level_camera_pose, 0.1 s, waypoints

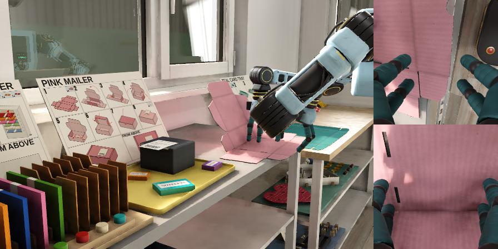R 272 317 1438, 1 100 0, -49 1 -87, 112, tips 19 -66 131, 19 66 131, -19 66 131, -19 -66 131. L 339 299 1257, -27 94 22, 81 34 -47, 60, tips 19 38 131, 19 -38 131, -19 -38 131, -19 38 131. Base. Camera 344, 0 19 98, 100 0 0
R568579609501600500451501413112t500500500i500500500m500500500r500500500 L585575564473594522581534453060t500500500i500500500m500500500r500500500 B500500500

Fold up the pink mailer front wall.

R568583609500600500451500413112 L585575564473594523581535453060
